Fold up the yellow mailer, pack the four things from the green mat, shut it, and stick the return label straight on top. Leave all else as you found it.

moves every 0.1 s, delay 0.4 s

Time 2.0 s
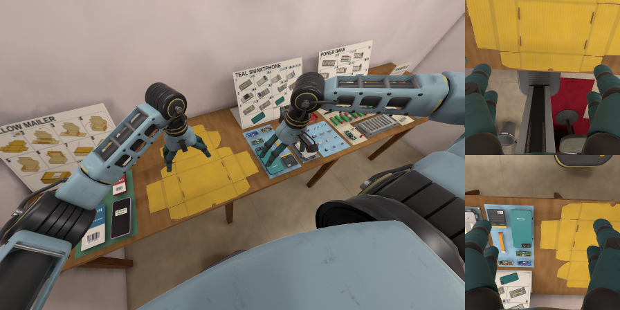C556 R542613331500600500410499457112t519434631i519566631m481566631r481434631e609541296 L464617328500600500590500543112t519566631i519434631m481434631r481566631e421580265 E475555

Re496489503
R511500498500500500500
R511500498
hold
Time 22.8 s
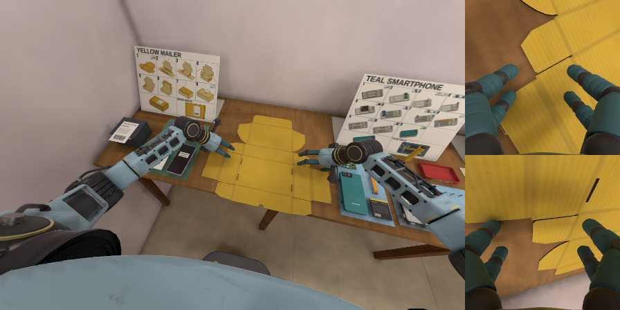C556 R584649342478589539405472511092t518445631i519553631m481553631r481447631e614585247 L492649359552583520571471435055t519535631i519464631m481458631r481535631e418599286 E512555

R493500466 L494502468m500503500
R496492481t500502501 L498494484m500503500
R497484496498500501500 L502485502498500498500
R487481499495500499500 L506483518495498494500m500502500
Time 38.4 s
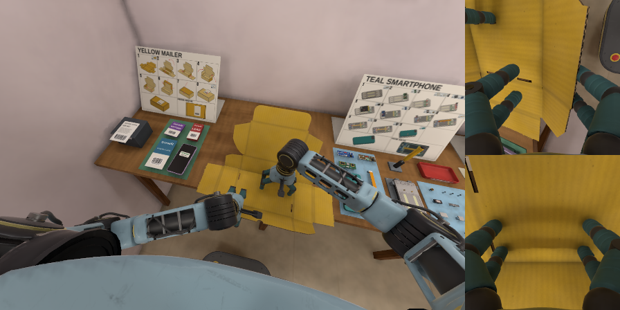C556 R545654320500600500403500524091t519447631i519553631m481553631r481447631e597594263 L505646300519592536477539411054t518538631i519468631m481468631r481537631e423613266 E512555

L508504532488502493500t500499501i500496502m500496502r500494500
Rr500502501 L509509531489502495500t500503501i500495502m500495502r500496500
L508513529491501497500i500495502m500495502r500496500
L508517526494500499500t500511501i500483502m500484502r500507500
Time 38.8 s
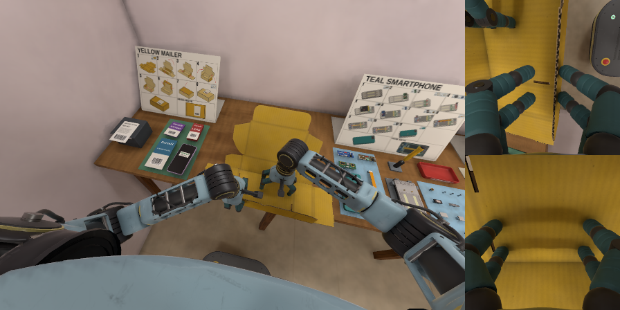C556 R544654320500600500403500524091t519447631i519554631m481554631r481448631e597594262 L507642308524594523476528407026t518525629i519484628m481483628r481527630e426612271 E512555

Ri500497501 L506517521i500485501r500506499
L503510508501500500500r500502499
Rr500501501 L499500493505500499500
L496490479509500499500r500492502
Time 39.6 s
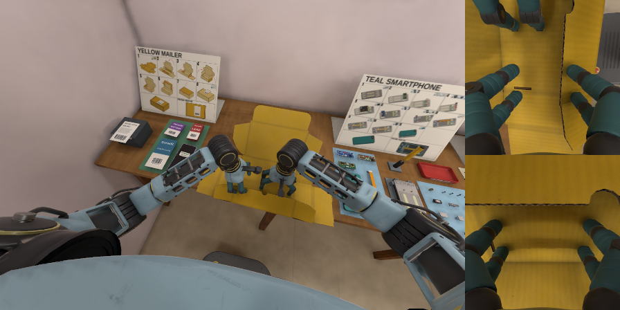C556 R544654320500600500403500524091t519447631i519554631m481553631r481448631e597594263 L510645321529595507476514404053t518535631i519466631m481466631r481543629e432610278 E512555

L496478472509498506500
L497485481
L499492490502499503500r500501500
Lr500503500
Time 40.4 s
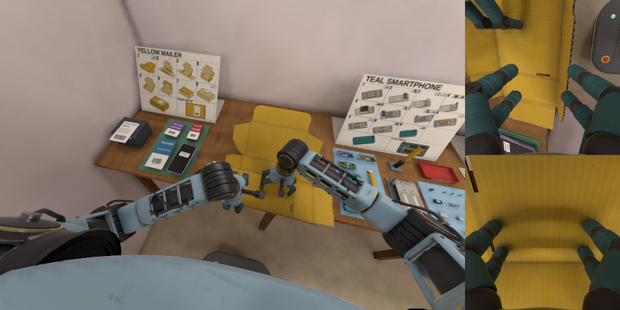C556 R544654320500600500403500524091t519447631i519553631m481553631r481448631e597594262 L506633304522594527477532408055t518536631i519465631m481465631r481532631e428612273 E512555

Rr500499500 L501501499500501500500t500494500i500506500m500506500r500494500
Rm500499500r500500499 L498502498501505498500t500488500i500512500m500512500r500488500
Rr500500499 L493503497501510496500t500488500i500512500m500512500r500488500
Rr500499500 L487504496501515493500t500488500i500512500m500512500r500488500
Rt499503501 L484504495501519492500t500488500i500512500m500512500r500488500
Rt499503502 L482503494501521491500t500496499i500506499m500506499r500493499e445474491
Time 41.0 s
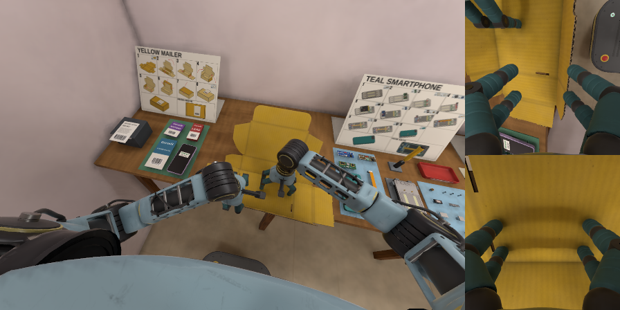C556 R544654320500600501403500524089t519448631i519553631m481553631r481447631e597594262 L506632304521594527477532408053t518535631i519465631m481466631r481534631e428612273 E512555

Ri500496502 L482503494502522490500t500487495i500520493m500521492r500479492e445468492
Rt499503502r500500501 L482504495502522490500t500496499i500505499m500505498r500494498
L482504495501522490500t500488496i500517493m500517493r500483493
Ri500497501 L482504494501522490500t500503502i500495503m500494503r500506503
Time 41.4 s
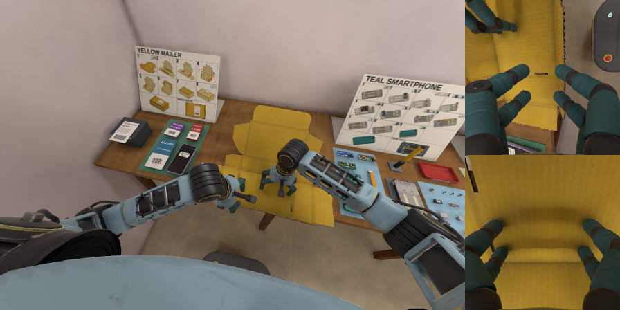C556 R544654320500600500403500524089t519448630i519553631m481553631r481447631e597594262 L503633302530592525466535413024t518520631i519479631m481480631r481520631e418609270 E512555

Rt500503501 L482504494501522490500t500497499i500506498m500505499r500495499
Rm500501500 L482504495501523490500t500506503i500492504m500493504r500508504
L482504495502523490500
Rt500502500 L482504496502522490500t500504502
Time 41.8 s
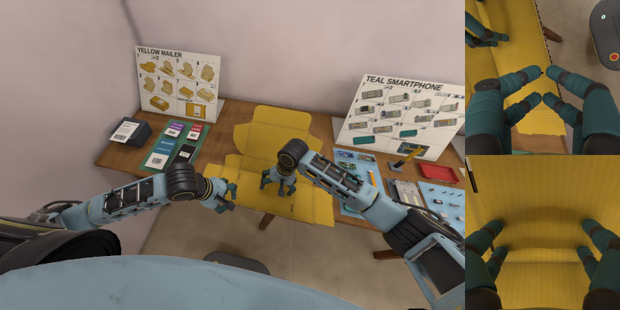C556 R544654320500600500403500525089t518447631i519553632m481552631r481447631e597594262 L497634300546587517449541424003t518511629i519491628m481492628r481507628e402599267 E512555

L482505496502522490500
L484506496503522490500
Rr500501500 L485508496504522490500
Rm500501500 L488510495507521491500
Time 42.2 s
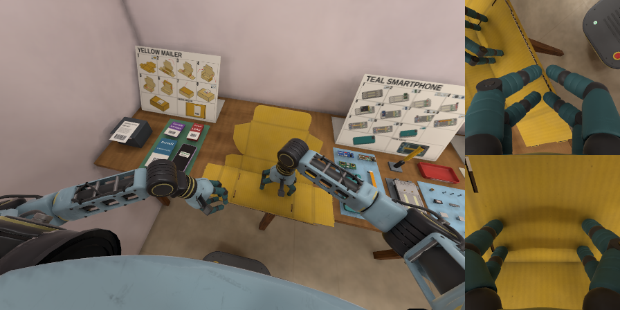C556 R544654320500600500403500525089t518447632i519553631m481553631r481447631e597594262 L491635298558581504436548440007t518513630i519490630m481489630r481511630e390585266 E512555

Ri500498500 L490513495509521491500
L492516495511520492500
L495518495513519492500
Rt500501501 L497519495514518492500
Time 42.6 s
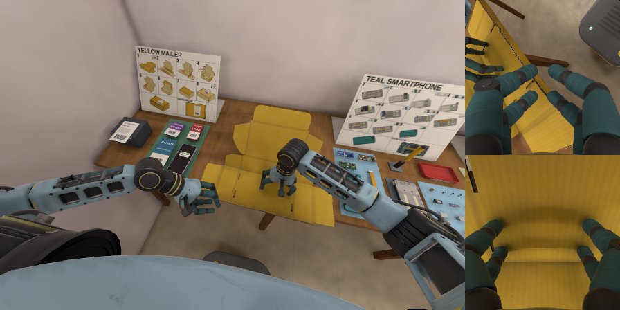C556 R545654320500600500403500524089t518447631i519553631m481553631r481447631e597594262 L485636297566574491430558459011t518514631i519487631m481486631r481514631e385575266 E512555

L499521495515517492500
L501521499516517492500
L505520504515515493500
Ri500498501 L512515518512511495500
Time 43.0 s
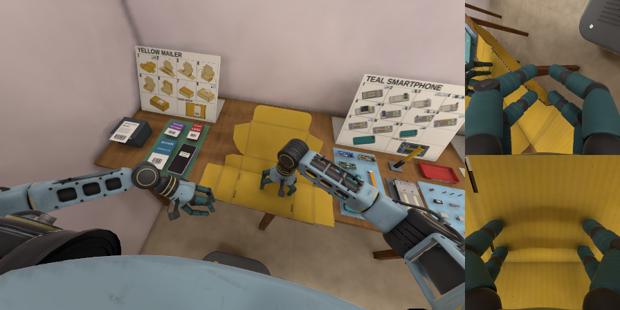C556 R545654320500600500403500524089t519448631i519553631m481553631r481447631e598594262 L482640295570569484429567479011t518514631i519486631m481486631r481514631e384574265 E512555

L520509531507507497500
L525504540
L529502543
Rt500500501 L534501541
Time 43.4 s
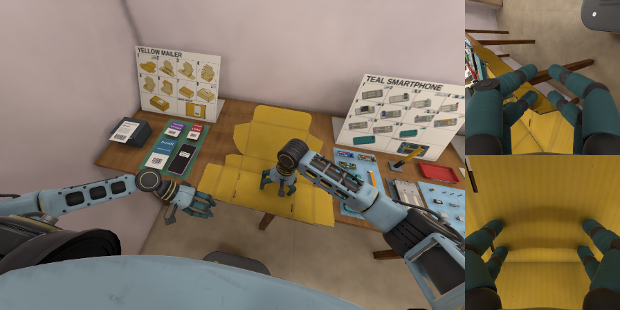C556 R545654320500600500403500524089t519447631i519553631m481553631r481447631e597594262 L481646294573565481434575505011t518514631i519486631m481486631r481514631e386579263 E512555

Rr500501500 L539500535m500499500
L545500524501499501500
L550500512
L551500497m500498500
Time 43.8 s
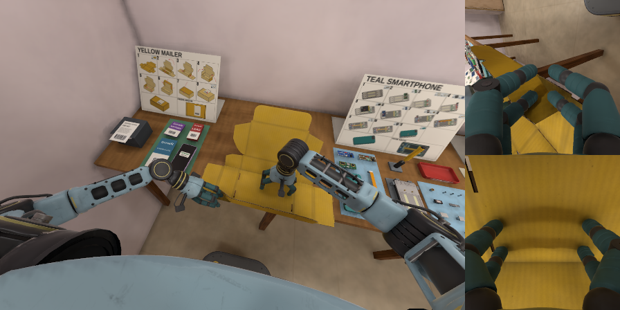C556 R545654320500600500403500524089t519447631i519553631m481553631r481447631e598594262 L488649306575564480439577516011t518514631i519486631m481486631r481514631e394591267 E512555

Rr500499500 L549500485i500497501m500499500
Rt500501500i500499501m500502500 L540500477
L529500475i500497501
L517500481
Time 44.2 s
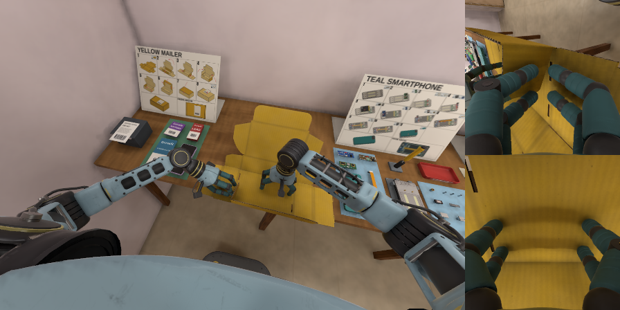C556 R545654320500600500403500524089t519447632i519552631m481553631r481447631e597594262 L501649315574564480438577516009t518514631i519488630m481486631r481514631e406599274 E512555

Rt499500500 L507500490i500499500
L496500505
Rt500499500 L485499518i500501500
L474498529
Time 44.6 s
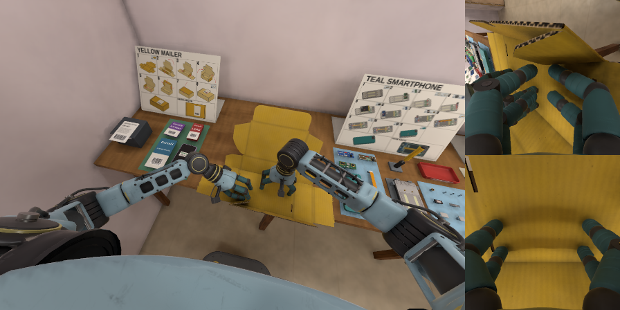C556 R544654320500600500403500524089t519448631i519553631m481553631r481447631e597594262 L515649310574564481438577516012t518514631i519486631m481486631r481514631e413603276 E512555

L464498535
L455497537
L447497535
Rr500501500 L444497534
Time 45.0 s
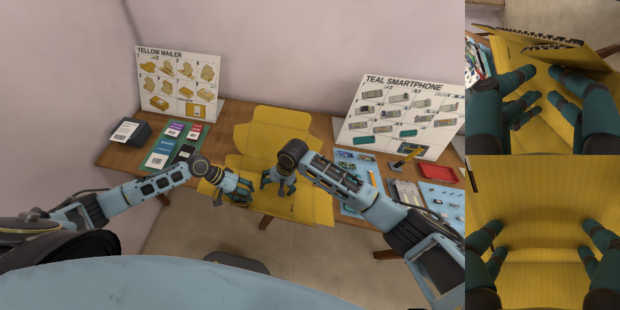C556 R544654320500600500403500524089t519447631i519553631m481554631r481447631e597594262 L515649310574564481438577516013t518514631i519485631m481486631r481514631e413603276 E512555

Rm500499500 L447498535
L459499541
Rr500501501 L473501547
Ri500500501 L490502551
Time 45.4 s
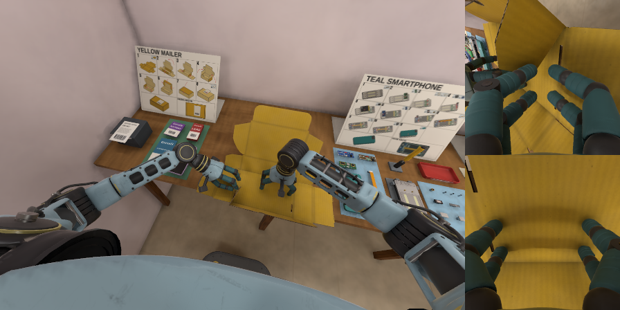C556 R544654320500600500403500524089t519447631i519553631m481554631r481447631e597594262 L501648321574564481438577516012t518514631i519486631m481486631r481514631e408599277 E512555

L502503551
L511504550
L515504548
Ri500500501 L520504545
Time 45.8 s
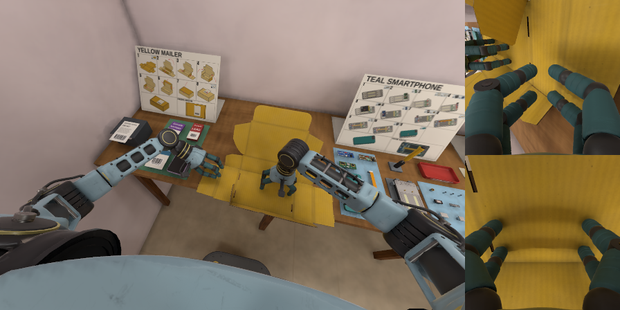C556 R545654320500600500403500524089t519447631i519553631m481554631r481446631e598594262 L486647334575564481438577516012t518514631i519486631m481486631r481514631e407596280 E512555

Ri500500501 L525503538
Rt499499501i500501500 L533502518
Ri500500499 L536501496
Ri500500499 L527501474e492509489
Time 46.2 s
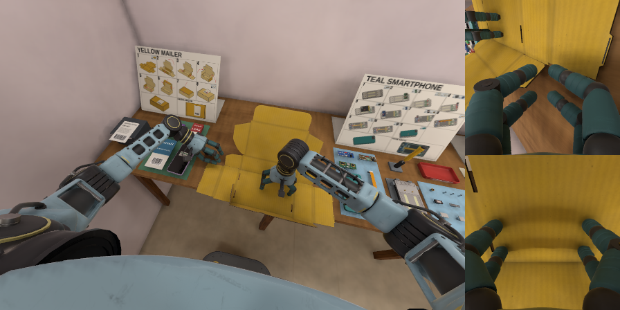C556 R544654320500600500403500524089t519447631i519553631m481554631r481447631e598594262 L486648351575563480439577516012t518514631i519486631m481486631r481514631e419596291 E512555

L514501460e472514478
Ri500501500 L505501451e463513472
Ri500501501r500502500 L504501446i500499500
Rt500499500 L510500447
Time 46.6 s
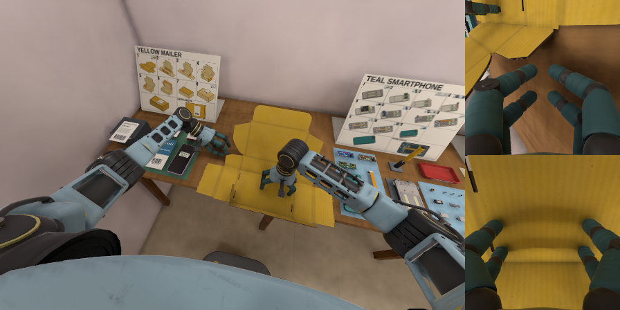C556 R544654319500600500403500524089t519447631i519553631m481553631r481447631e597594262 L495649359575564480438577516012t518514631i519486631m481486631r481514631e432593299 E512555

L517500449
L527500456
Rt500499500 L536501464
L544501476i500498501
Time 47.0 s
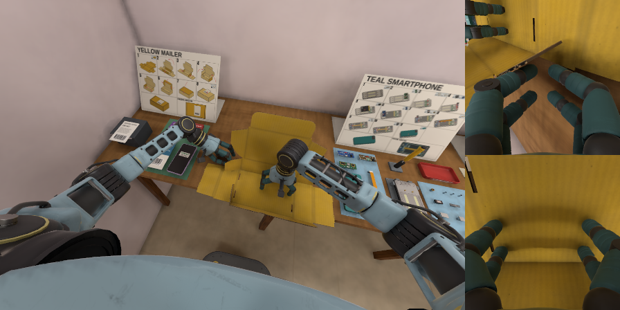C556 R544654320501600500403500525089t518447631i519552631m481553631r481446631e597594262 L498649346574565482437576516011t518514631i519487631m481486631r481514631e421598290 E512555

L549501487i500499500
Rm500499501 L545500497
Ri500501501 L537500504m500498501
L523500505
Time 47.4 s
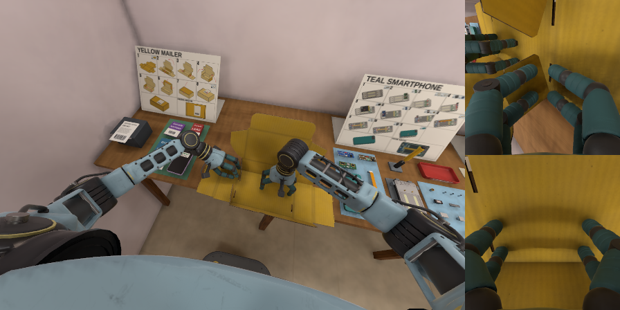C556 R545654320500600500403500524089t518447631i519553631m481553631r481447631e597594262 L505649331574565482437576516012t518514631i519486631m481488630r481514631e416600283 E512555

hold
L505500501r500498499
Ri500502500 Lr500497498
Lm500501500r500496498
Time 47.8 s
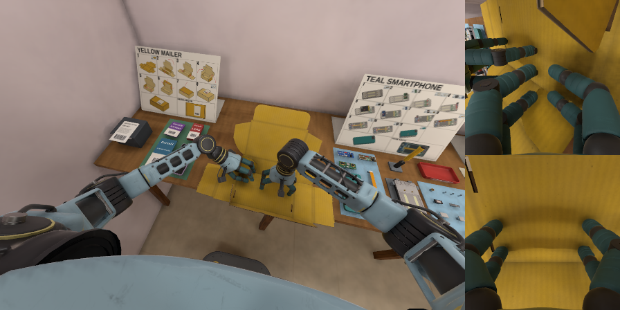C556 R544654320500600500403500524089t518447631i519553631m481554631r481447631e597594262 L518649329574564481438577516012t518514631i519485631m481486631r481514631e425603286 E512555

Lr500495498
Rm500498500
Lr500494498
hold
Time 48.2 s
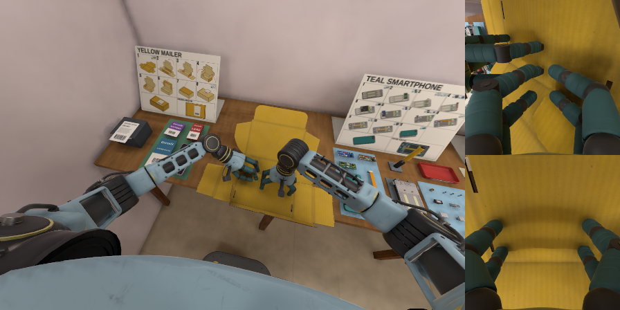C556 R544654320500600500403500524089t518447631i519553631m481553631r481447631e597594262 L522649330574564481438577516012t518514631i519485631m481485631r481517632e428603287 E512555

Lr500494498
Rm500498500 Lr500494498
Lr500494498
Rt500498500r500501501
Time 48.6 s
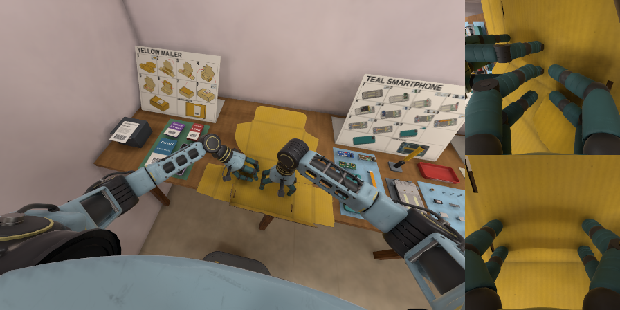C556 R544654320500600500403500524089t518447631i519553631m481553631r481447631e597594262 L522649330574564481438577516012t518514631i519485631m481486631r481516631e428603287 E512555

L500499498501500503500t500510500i500490500m500490500r500505499
L496495494502500507500r500507499
L492490489503500513500i500492500m500491500r500509500
L489485485505500518500r500509500
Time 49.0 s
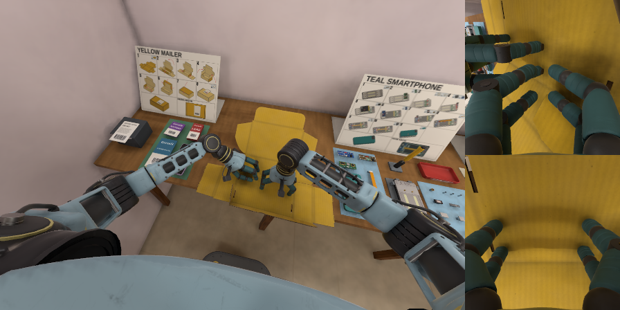C556 R544654320500600500403500524089t518447631i519553631m481553631r481447631e597594262 L522649330574564481438577516012t518514631i519485631m481486631r481515631e428603287 E512555

L489481485505500522500r500507500
Ri500503499 L489478489506500524500r500504501
R502512497501500500500r500501500 L491475495506500525500r500500501
R502511497503500500500m500500501 L494473500506501525500
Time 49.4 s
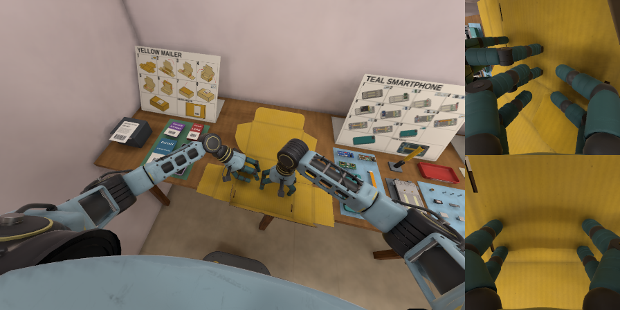C556 R544654320500600500403500524089t519447631i519553631m481552631r481447631e597594262 L521648328570569482433572517030t518523631i519477631m481478631r481519630e426602288 E512555

R502511497505500499500i500503500m500500501 L495471504506501525500
R502510496507499499500 L496471505506500525500
R502510496509499498500m500501500 L494473507506500525500
R502510495510500498500r500499500 L492477510505500525500
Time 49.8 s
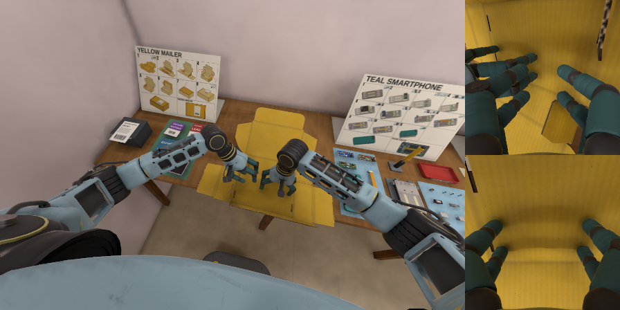C556 R544654320500600500403500524090t518447631i519553631m481552631r481447631e597594262 L517641325551585488417552521032t518524631i519476631m481476631r481526631e424597292 E512555

R502510495509500498500e502501497 L489483514505500523500
Ri500503501 L487490516504500520500
L488496514503500515500
hold
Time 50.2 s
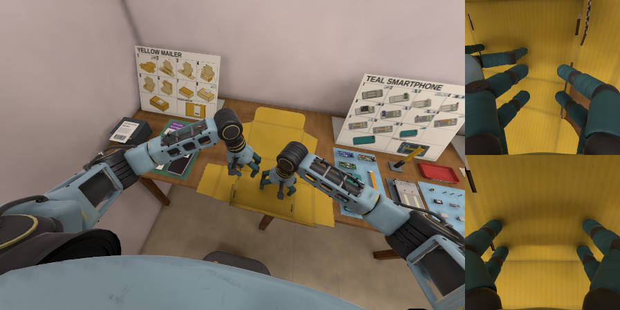C556 R544654319501600505403500524090t519447631i519553631m481552632r481447631e598594261 L514633326529595493408530524032t518524631i519476631m481476631r481524631e431591300 E512555

hold
hold
hold
Ri500504500
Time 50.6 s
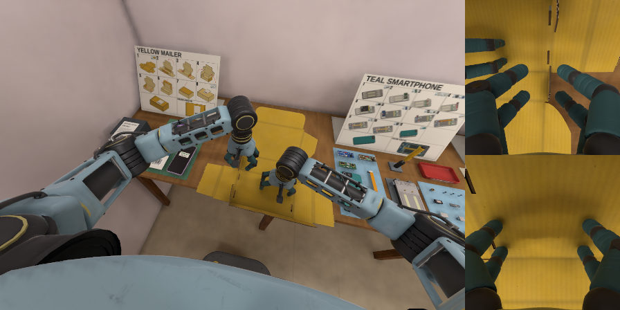C556 R544653319503599513403500524090t518447631i519553631m481553631r481447631e600593259 L509628331503600499403504525032t518524631i519476631m481476631r481524631e437585305 E512555

L501502500
L502511502
Rt501498500 L502521505
L503528507
L503529507501500500500
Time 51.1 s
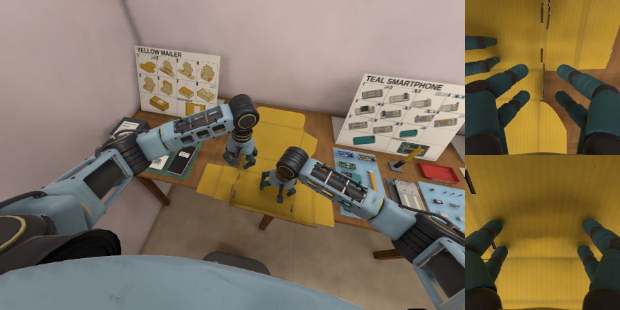C556 R544653319503599513403500524090t518447631i519553631m481553631r481447631e600593259 L508627332500600499403500525032t518524631i519476631m481476631r481524631e438584306 E512555

L502521505
hold
hold
R502512497
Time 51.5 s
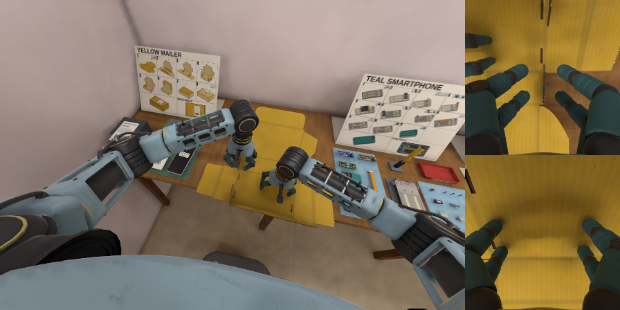C556 R544653319503599513403500524090t519447631i519553631m481553631r481447631e600593259 L508632333500600499403500525032t518524631i519476631m481476631r481524631e439586305 E512555

Rt500498500
hold
Lm500507501r500495502
Lm500513496r500488497
Lm500513496r500487496
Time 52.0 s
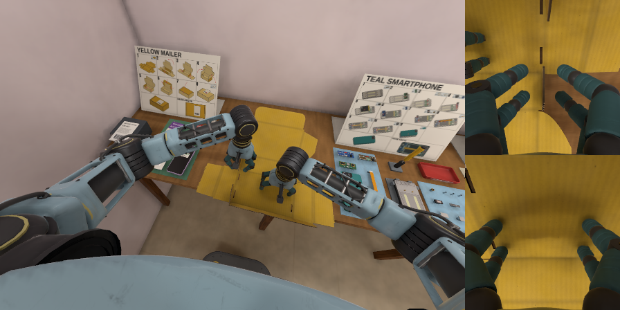C556 R544653319503599513403500524090t519447631i519553631m481553631r481447631e600593259 L508638335500600500403500525032t518524631i519476631m481476631r481524631e439587304 E512555

Ri500504499 Lm500513496r500487496
Lm500511496r500489496
Lm500509497r500490497
Lm500509497r500490497
Lm500510496r500490496
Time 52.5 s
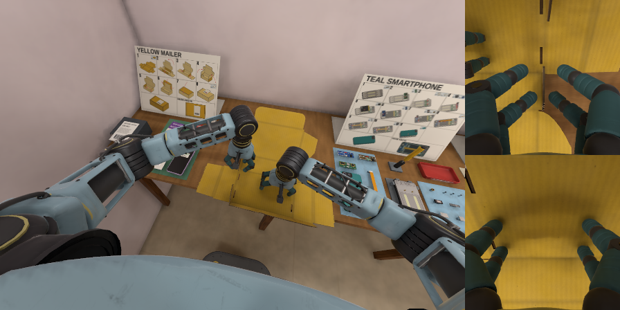C556 R544653319503599513403500524090t519447631i519553631m481553631r481447631e600593259 L508638335500600500403500525032t518524631i519476631m481486629r481516630e439587304 E512555

Ri500505500
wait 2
L500502493
L498503486
L496505480
L496507479
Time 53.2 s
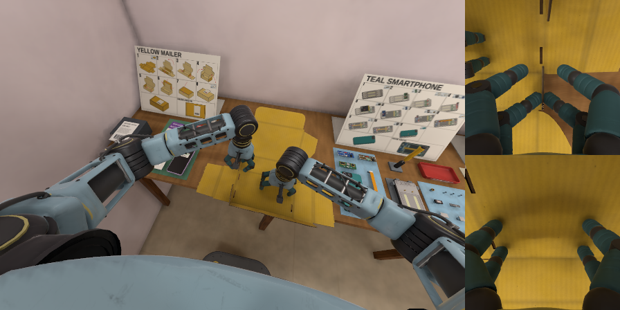C556 R544653319503599512403500524090t519447631i519553631m481553631r481447631e600593259 L509638335500600500403500525032t518524631i519476631m481493628r481508628e439587304 E512555

Ri500505500 L496508479
L496510480e489503496
L496512481
L496513482
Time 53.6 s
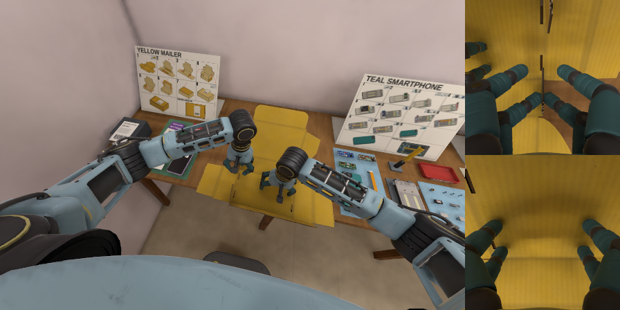C556 R544653319503599512403500524090t519447631i519553631m481553631r481447631e600593259 L508638331500600501403500525032t518524631i519476631m481493628r481508628e437588304 E512555

L497515484
L498515487
L499515491
L500515496
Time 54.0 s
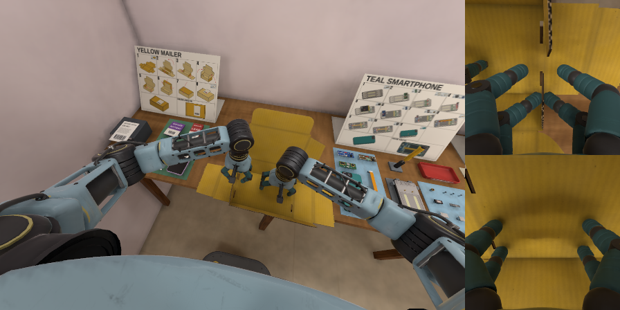C556 R544653319503599512403500524090t519447631i519553631m481553631r481447631e600593259 L506641324500600501403500525032t518524631i519476631m481493628r481508628e434590302 E512555

hold
hold
L501504501
Ri500505501
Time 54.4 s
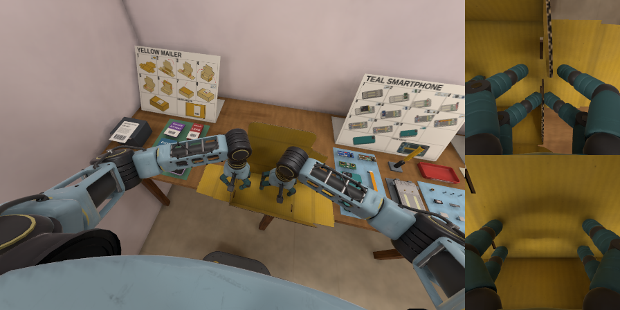C556 R544653319503599513403500524090t519447631i519553631m481553631r481447631e600593260 L505646320500600500403500525032t518524631i519476631m481493628r481508628e432592300 E512555

hold
hold
Ri500505500 Lt500488501i500506501
Lt500486499i500512497
Ri500505499 Lt500485498i500513497
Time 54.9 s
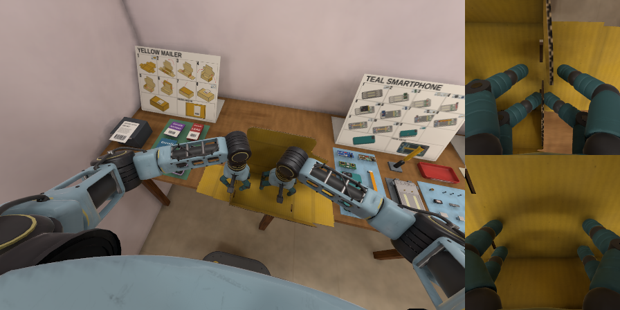C556 R544653319503599513403500524090t518447631i519553631m481553631r481447631e600593260 L505647321500600501403500525032t518524631i519476631m481493628r481508628e432592300 E512555

Lt500484496i500513496
Li500511497
Li500510497
Ri500504499 Lt500491496i500511496
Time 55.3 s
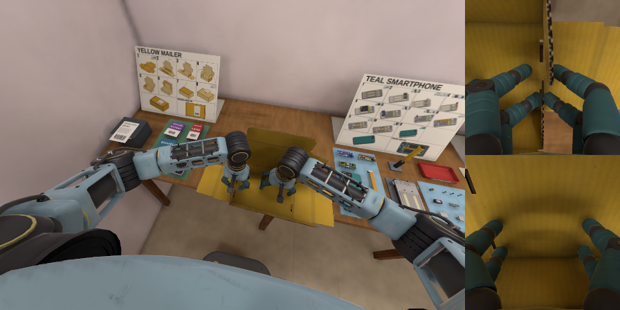C556 R544653319502599513403499524090t518447631i519553632m481553631r481447631e600593260 L505647321500600501403500525014t518513631i519483630m481493628r481508628e432592300 E512555

hold
hold
Rt501497501 L504508502t500494497
L506513504t500491494
L508516505500500503500t500488492
